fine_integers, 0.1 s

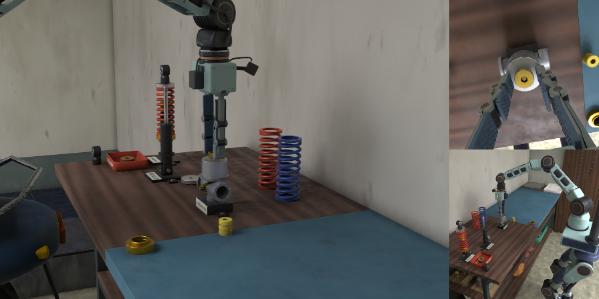R 626 -2 142, 1 1 -100, 6 -100 -1, 37. Base. Camera 173 -1177 441, 37 90 -24, 93 -37 1
62571,-151,14222,-31346,-940,-119,3712,0,0,0

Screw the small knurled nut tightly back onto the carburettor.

62546,-156,14214,-31346,-937,-118,9,-4,0,0
